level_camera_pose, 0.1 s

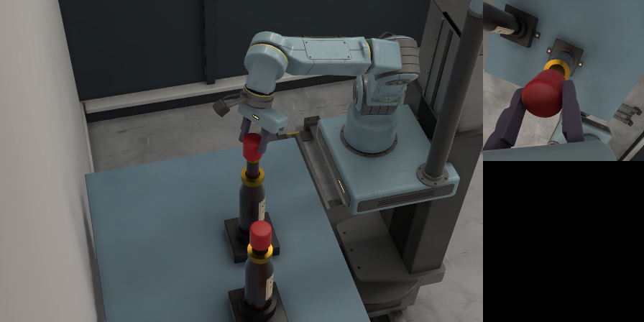R 15 1154 1132, -23 94 -27, -74 1 67, 42. Base. Camera 1506, 0 74 68, 100 0 0
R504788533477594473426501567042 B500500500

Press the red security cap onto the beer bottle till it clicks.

R504793533477594473426501567032
